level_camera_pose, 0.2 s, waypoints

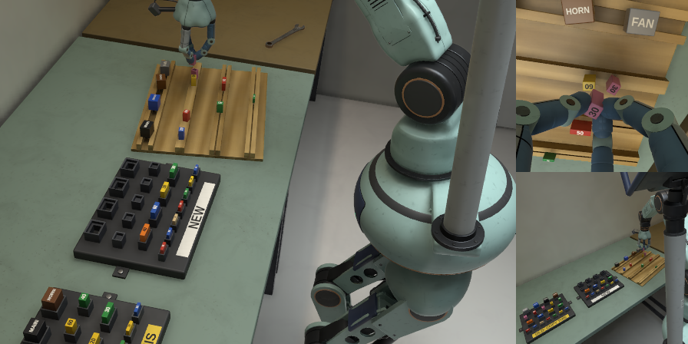R -98 768 1306, 0 100 0, 40 0 92, 4, tips 0 -19 145, 5 3 145, -4 3 145. Base. Camera 864, 4 65 76, 100 -7 0
R476692576500600500540500592004t500500500i500500500m500500500 B500500500

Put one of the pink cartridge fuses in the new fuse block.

R474692568500600500507500600034t500528482i467481467m533481466
